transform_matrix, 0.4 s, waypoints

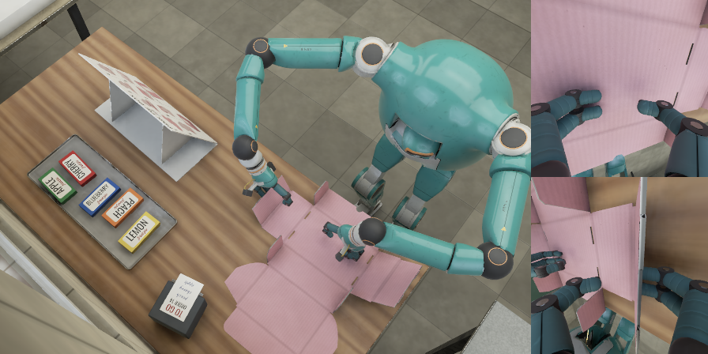R 522 -207 42, -2 55 -83, 3 -83 -55, 44, tips 0 -31 129, 12 30 130, -12 30 131. L 503 3 13, 2 -35 -94, 3 -94 35, 44, tips 0 31 129, 12 -30 131, -12 -29 130. Base. Camera 1028 188 1479, -34 -30 -89, -65 76 -1
right matrix: 0.999 0.033 -0.023 0.522 0.041 -0.833 0.552 -0.207 -0.001 -0.552 -0.834 0.042; gripper: 0.044; thumb: 0.000 -0.031 0.129; index: 0.012 0.030 0.130; middle: -0.012 0.030 0.131
left matrix: 0.999 0.027 0.024 0.503 0.034 -0.938 -0.345 0.003 0.013 0.346 -0.938 0.013; gripper: 0.044; thumb: 0.000 0.031 0.129; index: 0.012 -0.030 0.131; middle: -0.012 -0.029 0.130
base: 0.000 0.000 0.000

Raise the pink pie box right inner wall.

right matrix: 0.999 0.029 -0.027 0.521 0.039 -0.832 0.554 -0.181 -0.007 -0.554 -0.832 0.056; thumb: 0.000 -0.031 0.130; index: 0.012 0.029 0.131; middle: -0.012 0.031 0.131
left matrix: 1.000 0.028 0.015 0.502 0.031 -0.930 -0.367 0.004 0.004 0.367 -0.930 -0.006; gripper: 0.055; thumb: 0.000 0.031 0.130; index: 0.012 -0.040 0.135; middle: -0.012 -0.043 0.136
